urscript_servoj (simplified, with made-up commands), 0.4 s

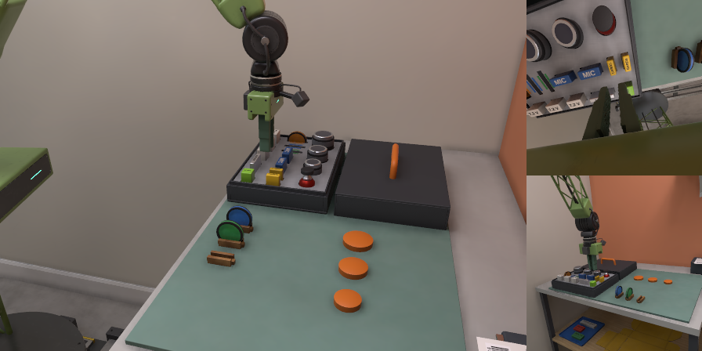R joints -3 33 111 1 36 15, 781 40 938, 0 1 -100, -22 -98 -1, 15. Torso joints 586. Base. Camera 834 -883 1332, -6 90 -44, 100 6 -1
servoj([-0.0525, 0.5690, 1.9362, 0.0137, 0.6341, 0.2606])
rq_move(218)
set_torso([0.586])
set_base([0.000, 0.000, 0.0000])

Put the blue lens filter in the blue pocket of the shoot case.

servoj([0.0868, 0.5487, 2.0116, 0.0021, 0.5802, 0.1336])
rq_move(196)
set_base([0.000, 0.000, -0.0001])
